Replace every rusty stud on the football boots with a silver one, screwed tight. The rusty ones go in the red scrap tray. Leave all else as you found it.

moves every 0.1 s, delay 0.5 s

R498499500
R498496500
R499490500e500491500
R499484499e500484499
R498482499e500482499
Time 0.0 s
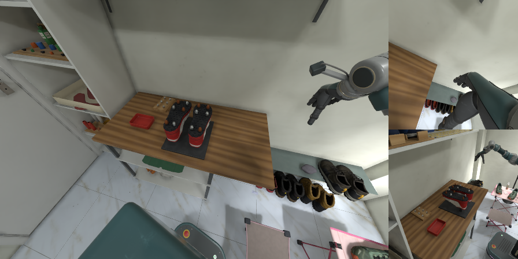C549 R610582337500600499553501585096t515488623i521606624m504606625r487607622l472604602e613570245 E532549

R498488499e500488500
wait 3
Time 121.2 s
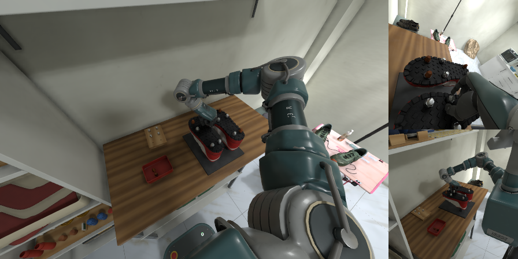C549 R519624362500600500600500498015t515526625i515568625m506544574r490540566l479539560e563547331 E470549

hold
hold
R500499499500500500500
R501499498
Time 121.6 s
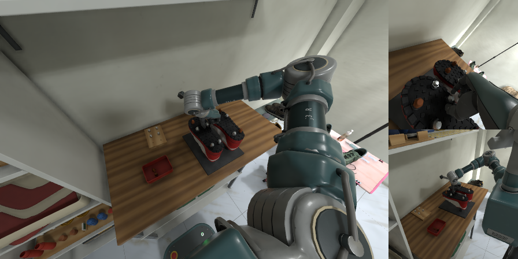C549 R519624362500600500570500571015t515526625i515568625m506544574r490540566l478539560e576545325 E470549

hold
R500499499500499500500t500506500i500495500
R499499499500497500500
R499499499501496500500t500506500i500495500
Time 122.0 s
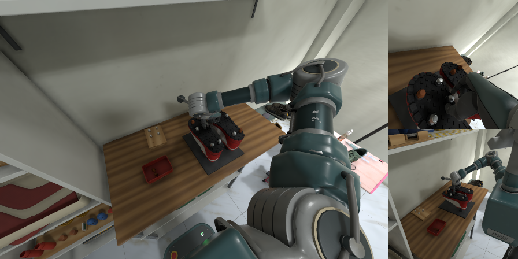C549 R519624362500600500561500579015t515526625i515568625m506544574r490540566l478539560e578546324 E470549

R500499499501496500500t500506500i501495500
R500499499500498500500t500501499i501495500
R500499499500500500500i501495500
R500500499500504500500t500507498i500496499
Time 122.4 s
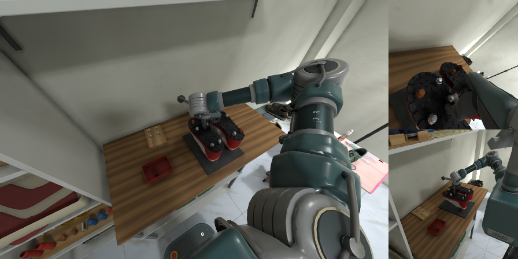C549 R519624362500600500560500580013t515527625i515567625m506544574r490540566l478539560e579546323 E470549

R499500498500507500500t501514497i501491497m500500497r500500498l501501498
R499499498500513500500t502520494i502486494r500500497
R499499499500521500500t502520494i503485494m500500497r500500497l501500497
R499499499500533500500m500500497r500500497l501500497
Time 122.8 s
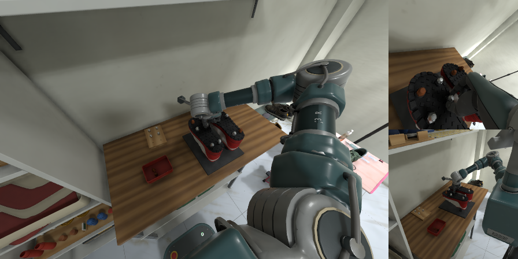C549 R519623362500600500556500583006t515532625i516561626m506544574r490540566l479539560e580546323 E470549

R499499499500544500500t503518494i502485494m500500497r500500497
R499499499501551500500t504518494m500500497r500500497l500500498
R499499499501554499500m500500497r500500497l500500498
R499499499500554499500
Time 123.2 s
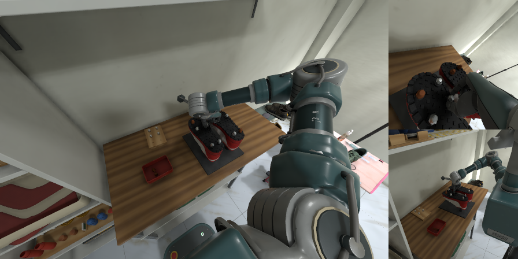C549 R519624362500600500564500577004t515533625i516560626m506544572r490540564l479540558e577546324 E470549

R499499499500554500500t505518494m500500497r500501497l500501498e479502507
R500499499500554500500e483498505
R499499499500555500500m500500497l500501498
R499499499500555500500
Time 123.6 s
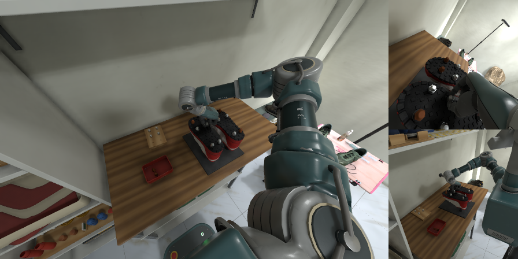C549 R519624362499600500595501532003t513534625i516559625m507544569r490540561l479540555e567547329 E470549

R500499499501554500500m500501498r500501499l500501499
R500499499501554500500
R500499499500554501500e517505495
R501499499500554501500r499502499
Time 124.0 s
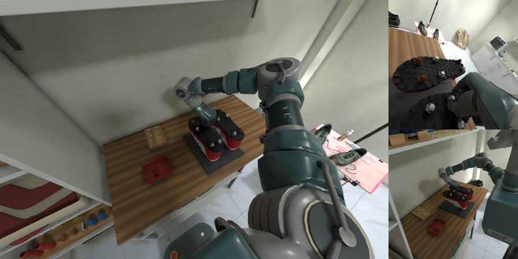C549 R519624362500600500591500458003t514534625i516560625m507544565r490541557l479540553e559548332 E470549

R501499499501554500500
R501499499501555500500
R501499498500555501500
R501499498500554501500
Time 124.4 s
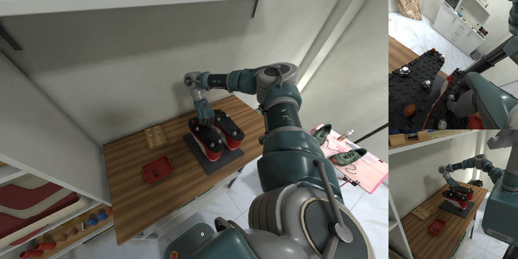C549 R518624362501600500538500407003t514534625i516560625m507545563r490541556l478541551e560552332 E470549

R501499498501554500500
R500500498501554500500t506517494
R501500498501555500500
R500499498501543501500
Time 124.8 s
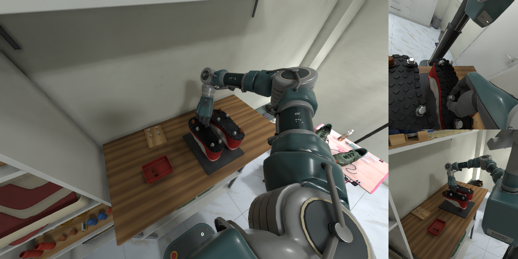C549 R518623363501600500464500407004t514534625i516560625m507545562r490543556l478542551e572553327 E470549

R500499497501523501500
hold
hold
hold
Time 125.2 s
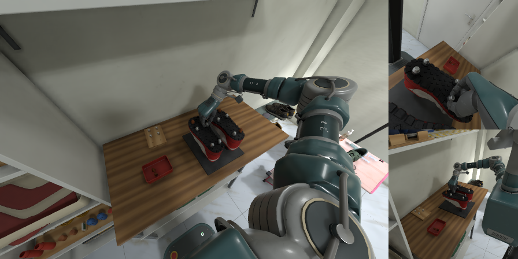C549 R518623363501600500410501457004t514534624i516560625m507545562r490543556l478542551e588554317 E470549

Rt503513496i502487496
R499499497500497500500t501504499i501496499
R499499497500495500500t500499500i500501500
R499500497500490500500t500499500i500501500
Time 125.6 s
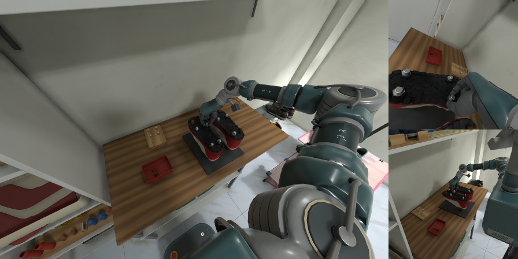C549 R518623363500600499400500495003t515535624i516560625m507545562r490543556l478542551e596555310 E470549

R500500498501472500500t501499500i500502500
R499500499501453500500t501498500i500502500
R498499499500443500500t500494500i499505500m500500502r500499501l500499501e456496534
R498499499500441500500i499505500r500499502l500500503
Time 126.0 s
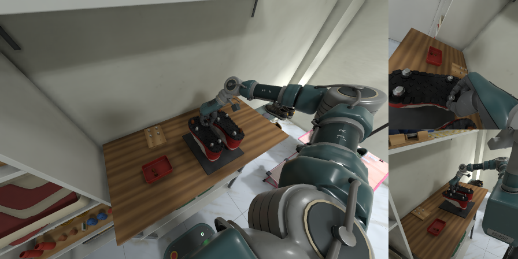C549 R518623363500600499400500493005t515534625i516561626m507545562r490543556l478542551e596555310 E470549

R499498498500440500500i500503500m500499507r500498506l500499503
R500499497500440500500i500500499m500497506r500499504l501498506
R500499498500440499500i500499500m500499506r501497504
R500499498500441499500m499500505r501498503l500500503e462496515
